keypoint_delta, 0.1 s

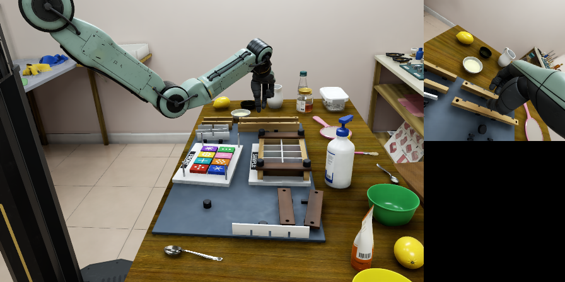R 156 471 1290, -2 100 -3, 30 3 95, 24, tips 20 34 149, 31 78 149, 8 78 150, -14 48 80. Base. Camera 577, -3 43 90, 100 7 0

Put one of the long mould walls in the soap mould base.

R512511518508502502497499514t500500500i500501501m500500500r501500500 B500500500
